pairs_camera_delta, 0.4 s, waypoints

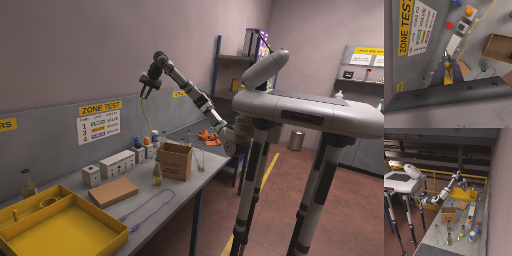R -265 -175 1176, -48 78 40, 87 37 33, 18. Base. Camera 1562, 9 -94 -32

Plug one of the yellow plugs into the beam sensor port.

position x=-58 y=+106 z=-102 rotation rx=+6.5 ry=-22.0 rz=-15.3 grip=-18 | base forward=+0 left=+0 turn_left=+0.0
